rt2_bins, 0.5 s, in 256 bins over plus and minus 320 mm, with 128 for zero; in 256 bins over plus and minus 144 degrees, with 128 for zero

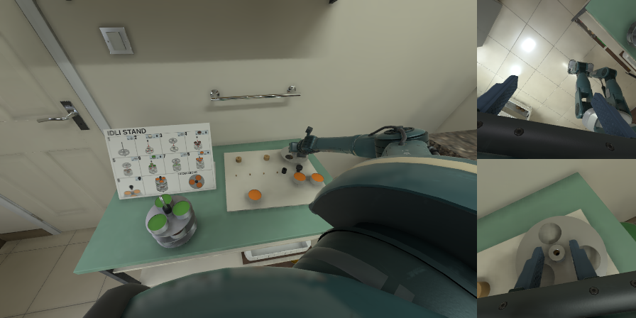R 484 -689 60, 54 -46 -70, -65 -76 0, 39. L 277 401 502, 0 0 -100, 0 -100 0, 110. Base. Head -34 41. Camera 99 -48 596, 62 -42 -66, -56 -83 0

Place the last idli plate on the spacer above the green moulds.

0 128 128 125 128 128 128 255 128 128 128 128 128 128 0 128 128 128 128 128
